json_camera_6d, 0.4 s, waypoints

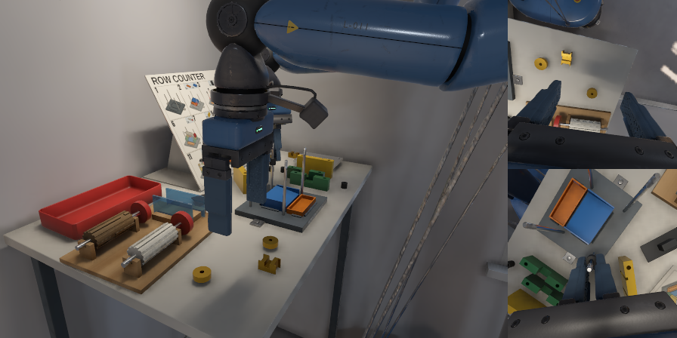R 41 -29 768, 7 100 6, -96 8 -27, 14. L -18 50 436, -2 94 34, -45 30 -84, 88. Base. Camera 326, 2 -94 -34
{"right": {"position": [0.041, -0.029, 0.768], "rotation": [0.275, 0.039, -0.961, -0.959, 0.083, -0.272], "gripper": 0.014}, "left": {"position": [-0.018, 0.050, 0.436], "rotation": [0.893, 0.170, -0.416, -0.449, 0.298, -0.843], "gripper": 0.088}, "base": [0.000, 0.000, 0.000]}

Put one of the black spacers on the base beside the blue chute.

{"right": {"position": [0.040, 0.025, 0.788], "rotation": [0.276, 0.043, -0.960, -0.959, 0.079, -0.272], "gripper": 0.006}, "left": {"position": [-0.019, 0.050, 0.436], "rotation": [0.893, 0.170, -0.416, -0.449, 0.298, -0.843], "gripper": 0.088}, "base": [0.000, 0.000, 0.000]}
